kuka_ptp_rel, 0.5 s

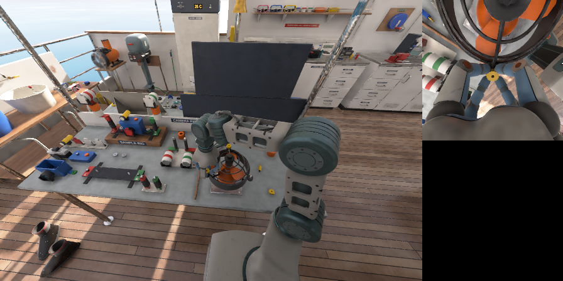R joints 25 -88 12 102 0 66 -113, 375 254 174, 0 0 -100, -100 8 0, 22, tips 0 -20 157, 20 0 157, 0 20 157, -20 0 157. Torso joints 578. Base. Head 9 45. Camera 20 176 733, 70 11 -71, 16 -99 0

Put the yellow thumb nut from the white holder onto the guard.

PTP_REL {A1 -0.10, A2 0.01, A3 -0.47, A4 0.98, A5 0.01, A6 -0.95, A7 14.81}
GRIP(7.0)
SET_index({index_x 0.0, index_y -1.0, index_z -0.1})
SET_ring({ring_x 0.3, ring_y -1.0, ring_z -0.2})
